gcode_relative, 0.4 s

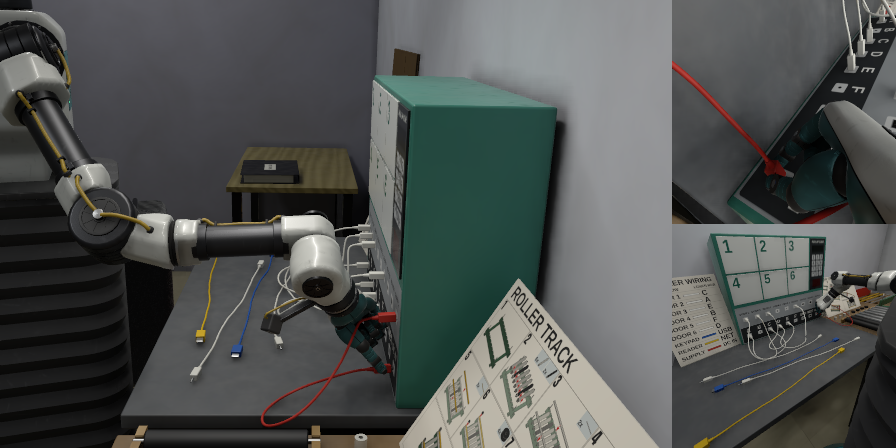R 523 -509 872, 54 -34 -77, 23 94 -25, 1, tips 16 35 125, 16 57 126, 7 45 63, -10 43 56, -22 42 51. Base. Camera 147 -1390 1386, 31 91 -28, 95 -31 2

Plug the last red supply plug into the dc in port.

G91 G1 X4.7 Y-1.4 Z0.7 A0.0 B0.0 C0.0 S0.0
